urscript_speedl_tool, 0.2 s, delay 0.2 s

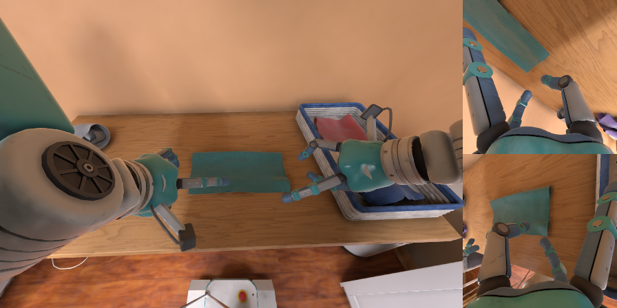R 160 271 199, -45 77 46, 47 64 -61, 26, tips 0 -30 123, 98 0 106, 0 9 123, -97 0 107. L -109 268 172, 5 81 58, 0 59 -81, 28, tips 0 12 123, 98 0 107, 0 -29 123, -99 0 106. Base. Head 0 48. Camera 354, 0 74 67, 100 0 0

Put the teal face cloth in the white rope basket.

speedl(in_tool([-0.026, -0.049, -0.021, -0.23, 0.16, 0.54]), a=5) # right
rq_move(203) # right
set_thumb([0.000, 0.000, 0.000]) # right
set_index([0.000, 0.000, 0.000]) # right
set_middle([0.000, 0.000, 0.000]) # right
set_ring([0.000, 0.000, 0.000]) # right
speedl(in_tool([-0.046, -0.044, -0.036, -0.23, -0.03, -0.02]), a=5) # left
rq_move(200) # left
set_thumb([0.000, 0.000, 0.000]) # left
set_index([0.000, 0.000, 0.000]) # left
set_middle([0.000, 0.000, 0.000]) # left
set_ring([0.000, 0.000, 0.000]) # left
set_base([0.000, 0.000, 0.00])
set_head([0.00, 0.00])
